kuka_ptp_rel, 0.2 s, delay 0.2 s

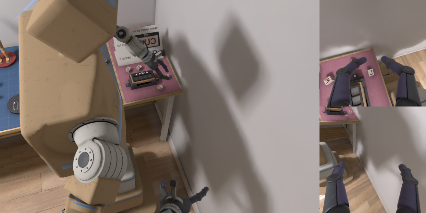R joints -53 48 48 141 -57 0 126, 254 -319 259, 55 53 -65, 82 -51 27, 126, tips 0 -74 146, 0 74 147. L joints 6 52 -37 118 -23 -47 160, 402 267 138, 64 -20 -74, -25 -97 5, 35, tips 0 29 145, 0 -23 146. Torso joints 643. Base. Camera 57 -499 1090, 22 51 -83, 95 -30 6

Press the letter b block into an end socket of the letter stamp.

L: PTP_REL {A1 0.63, A2 -3.84, A3 -3.49, A4 -1.63, A5 11.72, A6 -6.67, A7 -4.72}
L: GRIP(33.3)
L: SET_thumb({thumb_x 0.0, thumb_y 8.7, thumb_z 2.5})
L: SET_index({index_x 0.0, index_y -16.3, index_z 5.1})
